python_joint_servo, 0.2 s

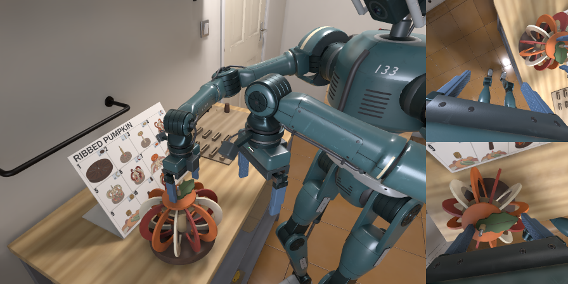R joints 75 19 -77 65 -106 92 -82, 567 -119 182, -1 0 -100, -81 -59 0, 101. L joints 91 29 -78 93 -89 102 -116, 477 109 327, 0 0 -100, 0 -100 0, 110. Torso joints 469. Base. Camera 734 462 719, -34 -77 -54, -91 41 -1
right.servo_j([1.303, 0.338, -1.336, 1.141, -1.856, 1.597, -1.430])
right.gripper.move(0.101)
left.servo_j([1.584, 0.513, -1.368, 1.625, -1.547, 1.780, -2.026])
left.gripper.move(0.110)
torso.move(0.469)
base.move(0.000, 0.000, 0.000)

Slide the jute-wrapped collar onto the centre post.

right.servo_j([1.325, 0.343, -1.327, 1.155, -1.843, 1.623, -1.422])
left.servo_j([1.584, 0.514, -1.367, 1.626, -1.547, 1.780, -2.026])
